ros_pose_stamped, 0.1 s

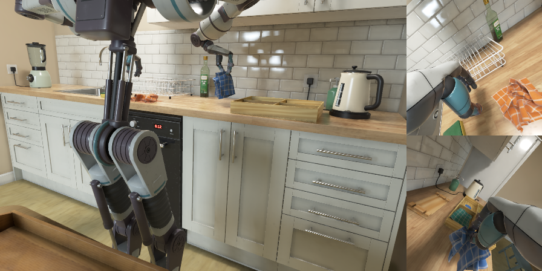R 756 -11 1101, 0 -26 -97, 2 -97 26, 0, tips 22 40 153, 31 60 154, 6 59 154. L 659 594 1072, 0 1 -100, -100 0 0, 45, tips 22 -25 153, 30 -91 154, 5 -91 155. Base. Camera -654 -606 1128, 86 45 -25, 47 -88 3
right_pose: {position: {x: 0.7558, y: -0.0107, z: 1.1014}, orientation: {x: 0.992, y: 0.011, z: 0.000, w: 0.129}}
right_gripper: {position: 0.0000}
right_thumb: {thumb_x: 0.0217, thumb_y: 0.0396, thumb_z: 0.1527}
right_index: {index_x: 0.0306, index_y: 0.0596, index_z: 0.1540}
right_middle: {middle_x: 0.0061, middle_y: 0.0591, middle_z: 0.1535}
left_pose: {position: {x: 0.6594, y: 0.5935, z: 1.0722}, orientation: {x: -0.707, y: 0.707, z: 0.003, w: 0.002}}
left_gripper: {position: 0.0452}
left_thumb: {thumb_x: 0.0217, thumb_y: -0.0252, thumb_z: 0.1532}
left_index: {index_x: 0.0301, index_y: -0.0906, index_z: 0.1545}
left_middle: {middle_x: 0.0055, middle_y: -0.0910, middle_z: 0.1545}
base: {forward: 0.0000, left: 0.0000, turn_left: 0.000}

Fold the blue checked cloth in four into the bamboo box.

right_pose: {position: {x: 0.7627, y: -0.0418, z: 1.1128}, orientation: {x: 0.988, y: 0.003, z: -0.001, w: 0.152}}
right_thumb: {thumb_x: 0.0242, thumb_y: 0.0679, thumb_z: 0.1426}
right_index: {index_x: 0.0289, index_y: 0.0423, index_z: 0.1455}
right_middle: {middle_x: 0.0068, middle_y: 0.0510, middle_z: 0.1490}
left_pose: {position: {x: 0.6598, y: 0.5935, z: 1.0725}, orientation: {x: -0.707, y: 0.707, z: 0.003, w: 0.002}}
left_gripper: {position: 0.0457}
left_thumb: {thumb_x: 0.0216, thumb_y: -0.0253, thumb_z: 0.1532}
left_index: {index_x: 0.0301, index_y: -0.0908, index_z: 0.1545}
left_middle: {middle_x: 0.0054, middle_y: -0.0913, middle_z: 0.1544}
base: {forward: -0.0001, left: 0.0000, turn_left: 0.000}
